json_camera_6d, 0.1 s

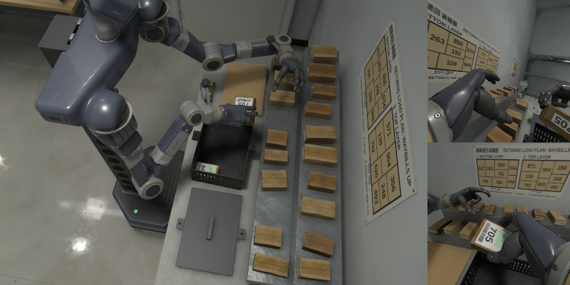R 108 -122 1248, 35 -12 93, 93 11 -34, 70, tips 15 5 124, 23 90 125, 6 90 126, -11 42 56, -22 42 51. L 272 -204 1266, -36 92 -14, -64 -14 76, 90, tips 15 6 124, 23 -99 125, 7 -99 126, -10 -40 66, -22 -39 59. Base. Camera 1312, 0 -47 -88
{"right": {"position": [0.108, -0.122, 1.248], "rotation": [0.064, -0.987, -0.147, 0.934, 0.111, -0.339], "gripper": 0.070, "thumb": [0.015, 0.005, 0.124], "index": [0.023, 0.090, 0.125], "middle": [0.006, 0.090, 0.126], "ring": [-0.011, 0.042, 0.056], "little": [-0.022, 0.042, 0.051]}, "left": {"position": [0.272, -0.204, 1.266], "rotation": [-0.679, -0.363, -0.638, -0.637, -0.139, 0.758], "gripper": 0.090, "thumb": [0.015, 0.006, 0.124], "index": [0.023, -0.099, 0.125], "middle": [0.007, -0.099, 0.126], "ring": [-0.010, -0.040, 0.066], "little": [-0.022, -0.039, 0.059]}, "base": [0.000, 0.000, 0.000]}

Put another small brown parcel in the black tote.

{"right": {"position": [0.082, -0.121, 1.278], "rotation": [0.123, -0.992, -0.031, 0.957, 0.127, -0.259], "gripper": 0.055, "thumb": [0.016, 0.019, 0.124], "index": [0.023, 0.082, 0.126], "middle": [0.007, 0.086, 0.125], "ring": [-0.011, 0.042, 0.056], "little": [-0.021, 0.041, 0.051]}, "left": {"position": [0.283, -0.216, 1.275], "rotation": [-0.772, -0.262, -0.579, -0.553, -0.171, 0.815], "gripper": 0.090, "thumb": [0.015, 0.006, 0.124], "index": [0.023, -0.099, 0.125], "middle": [0.006, -0.099, 0.126], "ring": [-0.010, -0.040, 0.066], "little": [-0.021, -0.039, 0.058]}, "base": [0.000, 0.000, 0.000]}
